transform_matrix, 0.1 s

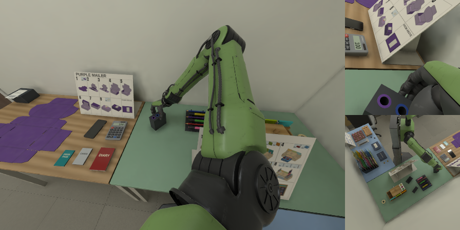R 512 -381 94, 1 13 -99, 100 -6 0, 44, tips 15 16 124, 23 75 126, 6 75 125, -10 41 58. Base. Head -49 46. Camera 103 -61 625, 46 -52 -72, -75 -66 0
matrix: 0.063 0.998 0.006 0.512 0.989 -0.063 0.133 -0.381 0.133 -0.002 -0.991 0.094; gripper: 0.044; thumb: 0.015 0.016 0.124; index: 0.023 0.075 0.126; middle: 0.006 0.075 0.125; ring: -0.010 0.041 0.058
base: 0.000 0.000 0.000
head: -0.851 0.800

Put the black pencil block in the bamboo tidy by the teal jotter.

matrix: 0.064 0.998 0.005 0.512 0.989 -0.064 0.131 -0.381 0.131 -0.003 -0.991 0.109; gripper: 0.029; thumb: 0.017 0.046 0.117; index: 0.022 0.060 0.122; middle: 0.005 0.061 0.121; ring: -0.010 0.041 0.057
